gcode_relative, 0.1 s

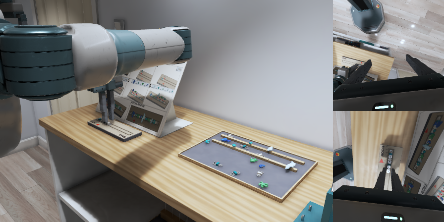R 618 -17 43, 0 0 -100, 91 -42 0, 19. L 503 287 302, 0 0 -100, 0 100 0, 128. Base. Camera -302 -592 456, 88 32 -34, 34 -94 -1

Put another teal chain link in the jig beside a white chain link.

T1 G91 G1 X-5.4 Y-15.6 Z5.5 A0.0 B0.0 C-5.7 S18.8
T2 G91 G1 X-0.1 Y0.3 Z0.0
